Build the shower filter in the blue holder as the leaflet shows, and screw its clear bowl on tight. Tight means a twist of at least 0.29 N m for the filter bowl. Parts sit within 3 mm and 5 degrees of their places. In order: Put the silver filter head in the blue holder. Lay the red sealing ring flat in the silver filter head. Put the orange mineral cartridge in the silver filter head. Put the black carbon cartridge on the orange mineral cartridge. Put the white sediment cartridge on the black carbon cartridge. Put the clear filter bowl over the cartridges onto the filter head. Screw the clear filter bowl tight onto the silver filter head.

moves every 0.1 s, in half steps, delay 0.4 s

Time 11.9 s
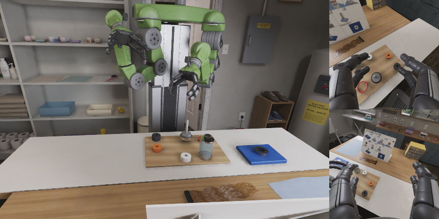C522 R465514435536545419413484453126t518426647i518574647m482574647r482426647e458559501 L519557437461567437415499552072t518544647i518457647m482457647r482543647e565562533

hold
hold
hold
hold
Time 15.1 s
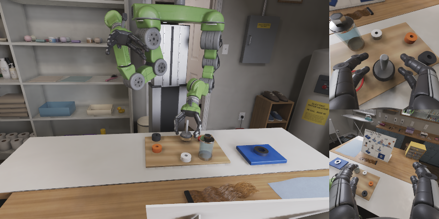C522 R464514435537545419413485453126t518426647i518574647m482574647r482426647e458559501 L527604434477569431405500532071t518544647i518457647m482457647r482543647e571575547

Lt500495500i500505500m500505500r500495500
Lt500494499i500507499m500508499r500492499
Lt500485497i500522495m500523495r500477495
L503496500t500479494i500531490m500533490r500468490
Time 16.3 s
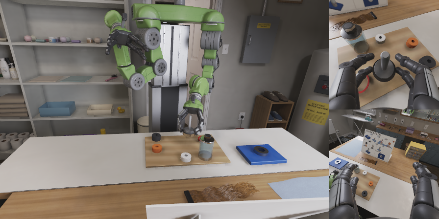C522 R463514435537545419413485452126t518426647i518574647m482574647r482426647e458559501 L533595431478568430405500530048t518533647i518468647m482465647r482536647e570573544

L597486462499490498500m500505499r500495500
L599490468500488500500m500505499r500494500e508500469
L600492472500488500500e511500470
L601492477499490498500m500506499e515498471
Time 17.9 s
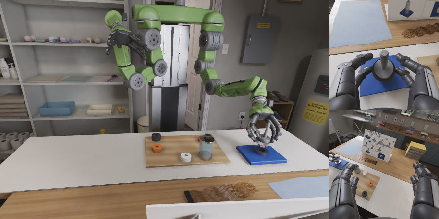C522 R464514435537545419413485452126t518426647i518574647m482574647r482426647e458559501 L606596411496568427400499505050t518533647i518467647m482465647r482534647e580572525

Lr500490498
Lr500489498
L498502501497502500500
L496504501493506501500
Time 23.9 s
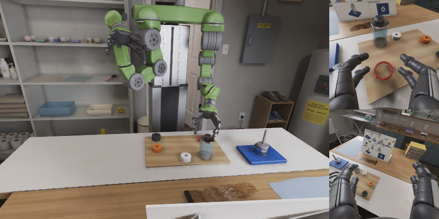C522 R464514435537545419413485453126t518426647i518574647m482574647r482426647e458559501 L549604436475553419404499529070t518543646i518457646m482457647r482543646e572576563

L500502500t500495500i500505500m500505500
Lt500495500i500505500m500505500r500495500
Lt500496500i500505500m500501500r500495500
Li500505500r500495500
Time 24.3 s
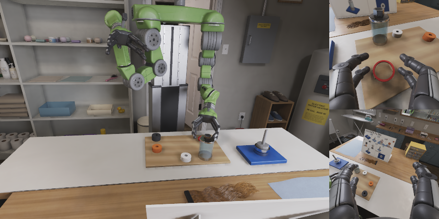C522 R464514435537545419413485453126t518426647i518574647m482574647r482426647e458559501 L549608435475553419404499529062t518538646i518460646m482461647r482540647e572577562

Lt500499500i500503500m500503500r500497500
Lt500497499i500506499m500509499r500493499
Lt500493499i500511498m500514498r500488498
Lt500493499i500511498m500515498r500488498
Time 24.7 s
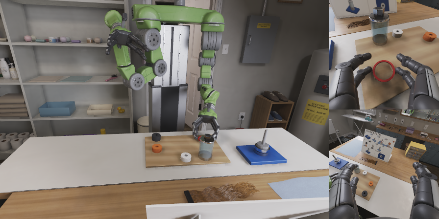C522 R464514435537545419413485453126t518426647i518574647m482574647r482426647e458559501 L549608435475553419404499529053t518534646i518465647m482462647r482536647e572577562

Lt500502501i500497501m500504500r500499500
hold
Lm500503500
hold
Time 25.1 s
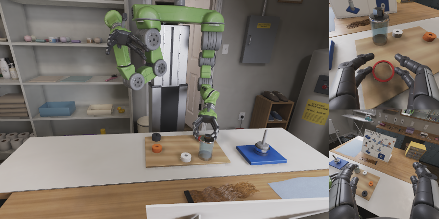C522 R464514435537545419413485453126t518426647i518574647m482574647r482426647e458559501 L549607435475553419404499529038t518528646i518474645m482466646r482532646e572577562

L501500502m500504500
L503484500m500505500r500499501
L506462498499498498500
L519434489499496498500m500504499
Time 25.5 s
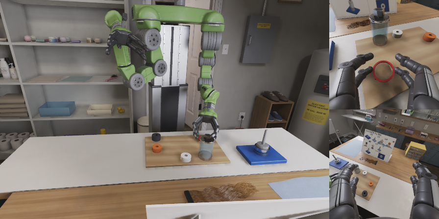C522 R464514435537545419413485453126t518426647i518574647m482574647r482426647e458559501 L549607435475553419404500529049t518533647i518468647m482465647r482534646e572577562

L534416479500494500500r500497500
L552414469500490500500m500503499r500496499
L564418461500488500500
L574424458500486500500r500495499
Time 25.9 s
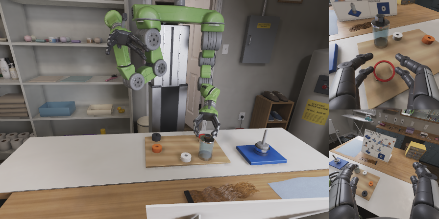C522 R464514435537545419413485453126t518426647i518574647m482574647r482426647e458559501 L551600434476553419404500528049t518533647i518467647m482467647r482535647e572576561

L581432457500484500500
L590446457502482499500r500495499
L597458459502482499500
L601472464500482500500r500495499
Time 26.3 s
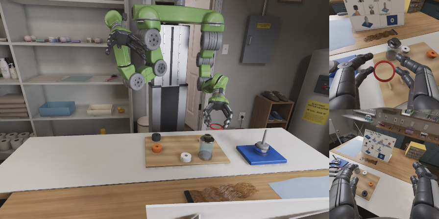C522 R464514435537545419413485453126t518426647i518574647m482574647r482426647e458559501 L563583426482553417402500521049t518533647i518467647m482467647r482534647e570574551

L603484467499482498500r500495499
L602498471499482498500
L593510476500484500500m500504500r500495499
L569522486500486500500m500505500r500495499
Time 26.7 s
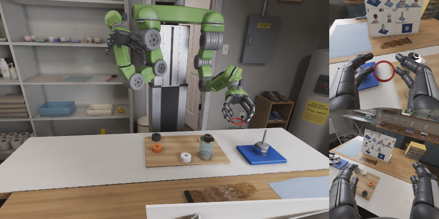C522 R464514435537545419413485452126t518426647i518574647m482574647r482426647e458559501 L583574417492553416400500509049t518533647i518467647m482467647r482534647e572571539

L543526492
L521516497499496498500r500495499
Lm500506499
hold
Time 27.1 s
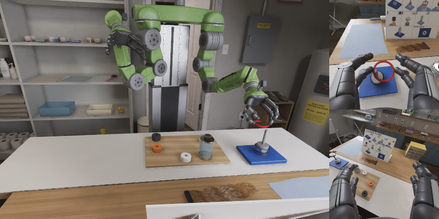C522 R464514435537545419413485452126t518426647i518574647m482574647r482426647e458559501 L604576411502554416400500497049t518533647i518467647m482466647r482533646e576571531

hold
Lr500495500
hold
L501512502500498500500
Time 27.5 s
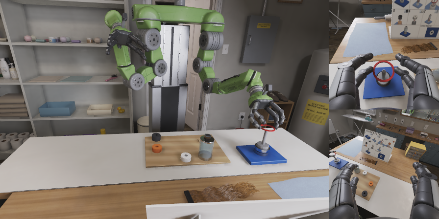C522 R464514435537545419413485453126t518426647i518574647m482574647r482426647e458559501 L605578411503553415400500496049t518533647i518467647m482466647r482533646e577571531

L501530502m500506499
L501550502r500494499
L500562503498500501500
L500562503m500507498
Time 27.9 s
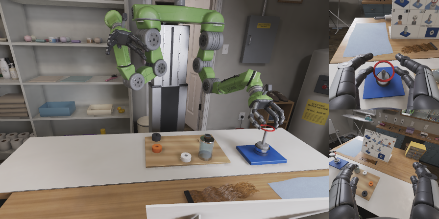C522 R464514435537545419413485452126t518426647i518574647m482574647r482426647e458559501 L605578411504553415400500496049t518533647i518467647m482467647r482533647e577571531

L500550503
L501530502
Lr500493499
L500502503m500506499
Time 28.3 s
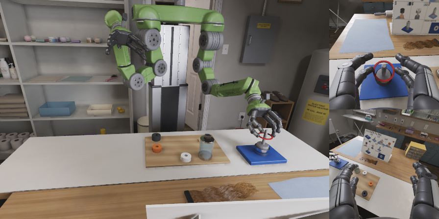C522 R464514435537545419413485452126t518426647i518574647m482574647r482426647e458559501 L605590411503553415400500496049t518533647i518467647m482467647r482533647e576574534

hold
hold
hold
L507500502
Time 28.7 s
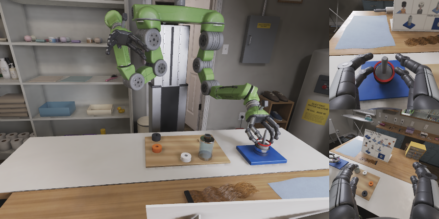C522 R464514435537545419413485452126t518426647i518574647m482574647r482426647e458559501 L606595411504553415400500496049t518533647i518467647m482467646r482533647e575575535

L514502504m500506500
L514508504r500492499
L508514503
L503516503m500507499r500492498
L500516503t500503500i500497500m500504499r500495499
L500518503t500508500i500492500m500498500r500502499
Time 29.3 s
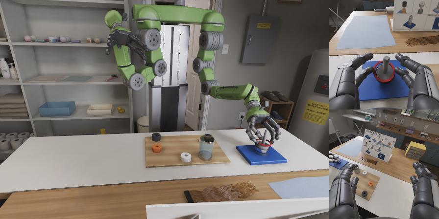C522 R464514435537545419413485452126t518426647i518574647m482574647r482426647e458559501 L607595411504553415400500496049t518533647i518467647m482467646r482533647e576575534

Lt500513500i500487500m500491500r500509500
Lm500489500r500511500
L503512503m500489500r500510501
hold
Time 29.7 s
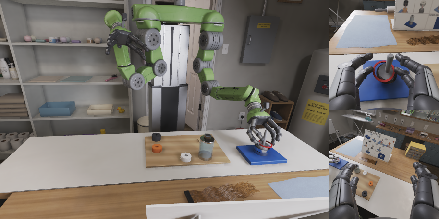C522 R463514435537545419413485453126t518426647i518574647m482574647r482426647e458559501 L608597411503552415400499495052t518534647i518466647m482466647r482533646e576576534

Lr500503500
hold
hold
hold
